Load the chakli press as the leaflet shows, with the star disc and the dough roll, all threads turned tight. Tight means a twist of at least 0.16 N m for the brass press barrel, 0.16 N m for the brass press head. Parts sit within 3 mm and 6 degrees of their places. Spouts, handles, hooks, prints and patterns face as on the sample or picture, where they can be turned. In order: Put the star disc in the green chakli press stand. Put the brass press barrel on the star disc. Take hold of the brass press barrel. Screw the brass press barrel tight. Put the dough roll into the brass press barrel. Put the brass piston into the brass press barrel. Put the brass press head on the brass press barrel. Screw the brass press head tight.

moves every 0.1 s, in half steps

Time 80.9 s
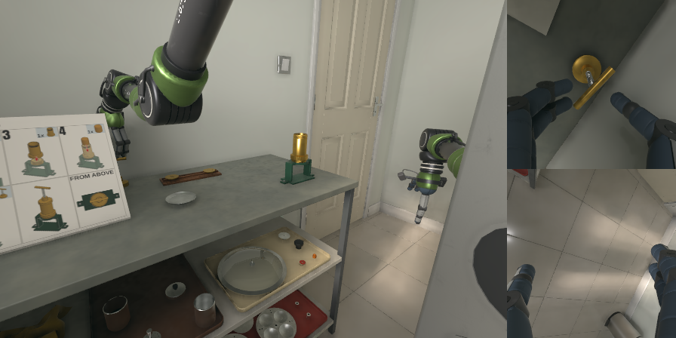C517 R647590438514589543534455582126t500425646i512574647m488574647e618530346 L381545444488599506412486545042t500531645i512471647m488471647e461499367

L498592502t500497500i500503500m500503500
L496602501m500503499
L496598501i500502500m500502500
L496580501t500496499i500503499m500504499
L498560500t500499500i500501500m500500501
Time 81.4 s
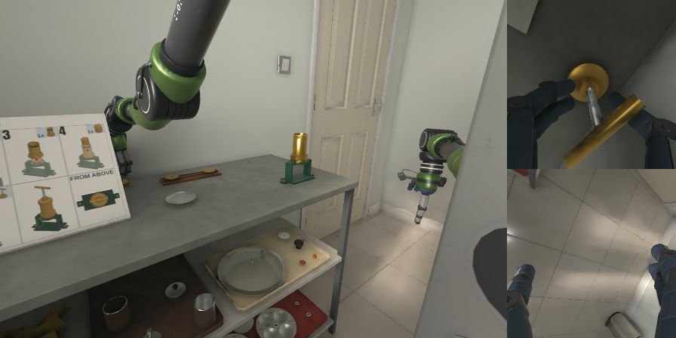C517 R647590438514589543534455582126t500425646i512574647m488574647e618530346 L380564444488599507412487545035t500526645i512474646m488475646e460497368

L500538500i500499500
Lt500498501i500503501m500503501
L502506498t500496500i500504500m500506499
Lt500496500i500505500m500506499
Lt500495500i500506500m500506500
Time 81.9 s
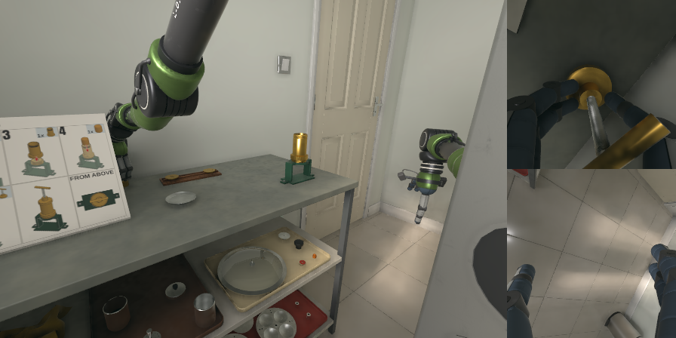C517 R647590438514589543534455582126t500425646i512574647m488574647e618530346 L380567445488599507412486545027t500523645i512478647m488479646e459496369

Lt500496500i500505500m500505500
L502498498t500496500i500505500m500505500
Lt500495500i500505500m500505500
Lt500501500i500505500m500505500
Lt500498499i500502499m500502499
Lt500493498i500505498m500505498
Lt500487496i500508497m500507497
Lt500486495i500509497m500509497
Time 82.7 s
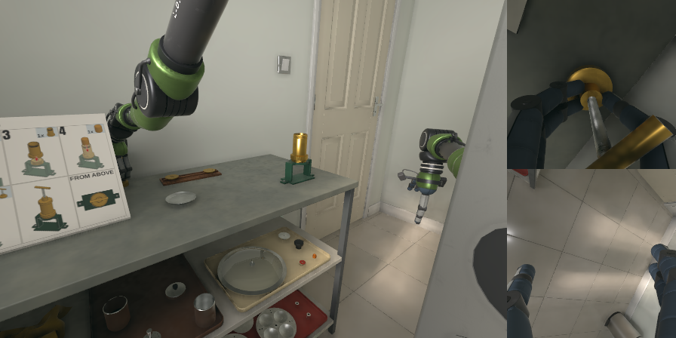C517 R647590438514589543534455583126t500425646i512574647m488574647e618530346 L380568445488599507412486545017t500518645i512484647m488485647e459496369

Li500510496m500510496
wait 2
R502498500 L502494498
R502490500e500490502 L502486498e499486504
R502478500e500478502 L502474498e499474504
R502462498e500462502 L502458498e499458504
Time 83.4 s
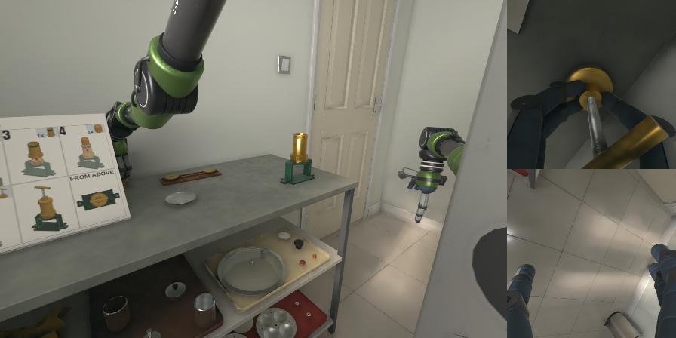C517 R647588438514589543534455582126t500425646i512574647m488574647e618529346 L380566444488599507412486545016t500518645i512484646m488485646e459495369

R502450498e500452502 L502444498e498448502
R502438498e500446502 L502432498e500444502
R502432498e500444502 L502426498e502444502
R502434498e500444502 L502430498e500442502
R502440498e501444504 L502434498e500442502
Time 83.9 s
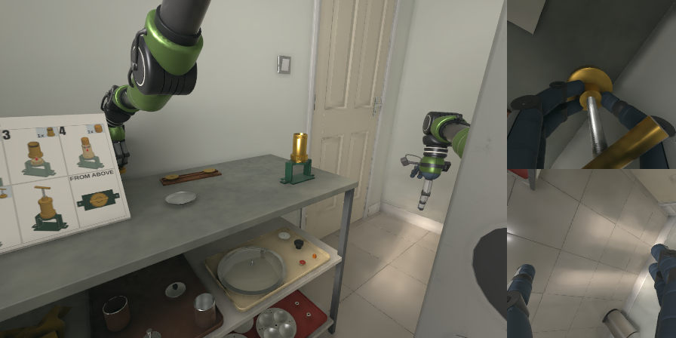C517 R647576438514589543534455582126t500425646i512574647m488574647e618519346 L380554444488599507412486545016t500518645i512484646m488485646e459485369

R502442498e501444504 L504438497e500440502
R502442500e501442504 L504436497e498440502
R502440500e501442504 L504436497e499438504
R502444500e501442504 L502438500e499436504
R502444498e500442502 L502438498e499438504
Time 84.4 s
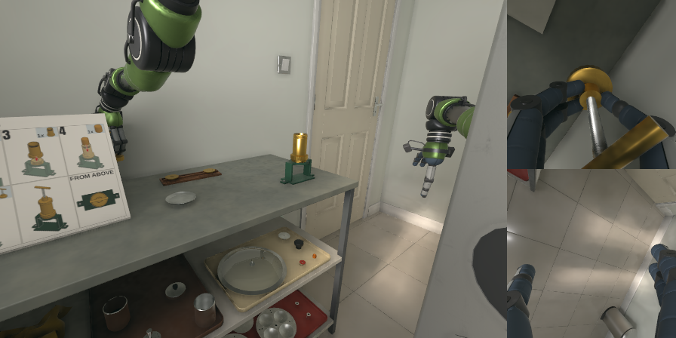C517 R647565438514589543534455582126t500425646i512574647m488574647e618507346 L380542444488599507412486545016t500518645i512484646m488485646e459474369

R502444498e500442502 L502438498e499438504
R502442498e500442502 L502438498e499438504
R502442498e500442502 L504438497e499438504
R502444498e501442504 L504440497e499436504
R502442498e501440504 L504436497e499436504
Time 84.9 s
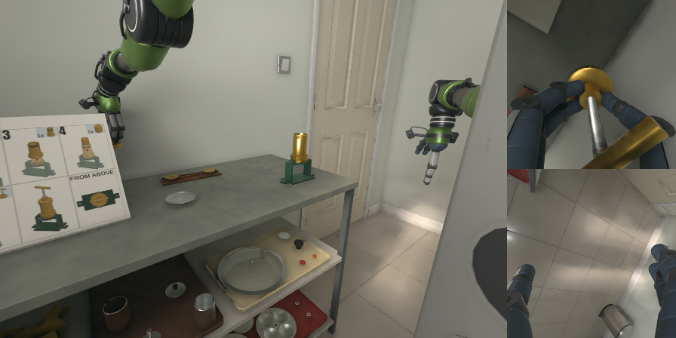C517 R647554438514589543534455582126t500425646i512574647m488574647e618496346 L380531444488599507412486545016t500518645i512484646m488485646e459463369

R502440498e501440504 L502436498e499436504
R502442500e501442504 L502438498e499436504
R502444500e501442504 L502440498e499438504
R502450500e501442504 L502446498e497436505
R502460498e501448504 L504456497e497438507
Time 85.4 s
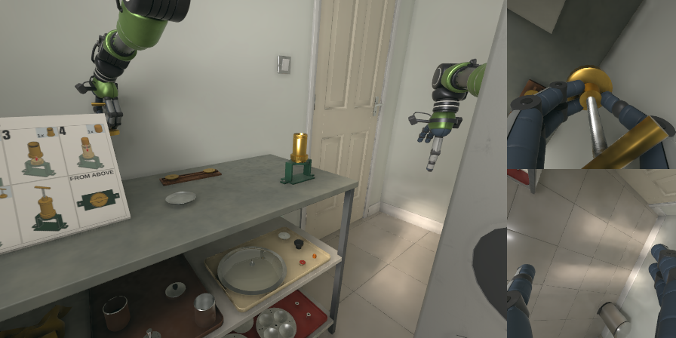C517 R647543438514589543534455583126t500425646i512574647m488574647e618485346 L380520445488599507412486545016t500518645i512484646m488485646e459451369

R502472498e500462502 L504470497e497454507
hold
hold
hold
hold
L522494500
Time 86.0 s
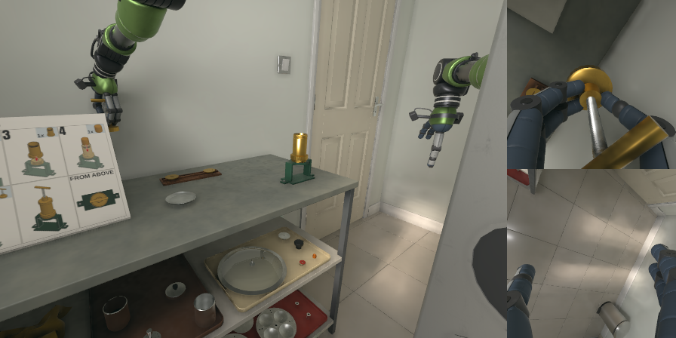C517 R647540438514589543534455582126t500425646i512574647m488574647e618480346 L380518445488599507412486545016t500518645i512484646m488485646e459446369

L549494501500496500500
L586494504500494500500
L618494508500492502500
L643494512500490502500
L659496513500490500500
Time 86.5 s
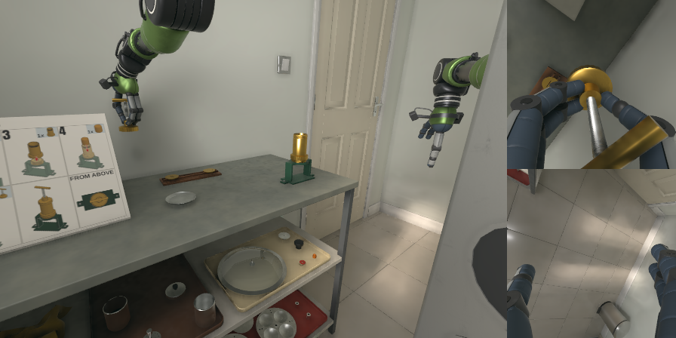C517 R647540438514589543534455582126t500425646i512574647m488574647e618480346 L399518447487599506410486541016t500518645i512484646m488485646e470456365

L665496514500490500500
L667496513500490500500
L667496513498492500500
L667496513498492500500
L667498513
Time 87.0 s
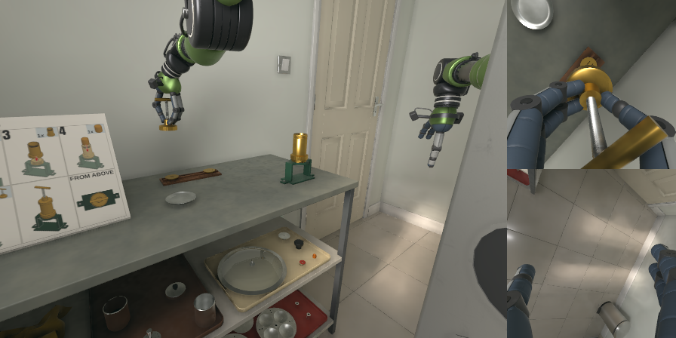C517 R647540438514589543534455583126t500425646i512574647m488574647e618480346 L432518450486599505408485535016t500518645i512484646m488485646e487466361

L669498513500494498500
L669498511
L667498513500496498500
L667498511
L667498513500498500500
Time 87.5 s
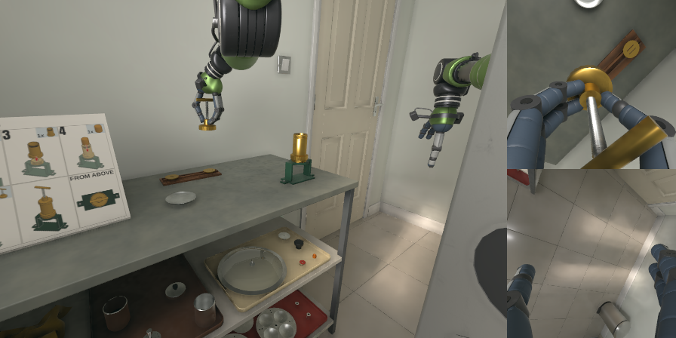C517 R647540438514589543534455583126t500425646i512574647m488574647e618480346 L465518453486599505407486533016t500518645i512484646m488485646e500469359

L667498513500498500500
L667498513
L665496514
L665496514500498498500
L665498514
